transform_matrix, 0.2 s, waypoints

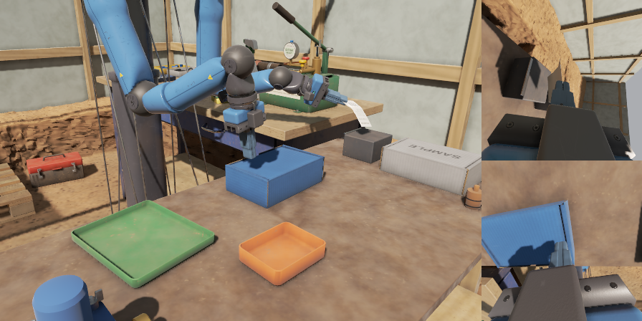R 520 -106 127, 4 14 -99, -7 -99 -15, 0. L 520 376 183, 72 61 -32, 45 -6 89, 0. Base. Camera 1081 -767 440, -62 70 -36, 75 66 0
right matrix: 0.997 -0.072 0.035 0.520 -0.076 -0.987 0.143 -0.106 0.025 -0.145 -0.989 0.127; gripper: 0.000
left matrix: -0.528 0.452 0.719 0.520 0.787 -0.059 0.615 0.376 0.320 0.890 -0.325 0.183; gripper: 0.000
base: 0.000 0.000 0.000

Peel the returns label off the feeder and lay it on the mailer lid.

right matrix: 0.997 -0.069 0.036 0.520 -0.073 -0.987 0.143 -0.106 0.026 -0.145 -0.989 0.127
left matrix: -0.242 0.399 0.884 0.516 0.923 -0.185 0.336 0.297 0.298 0.898 -0.324 0.199; gripper: 0.002
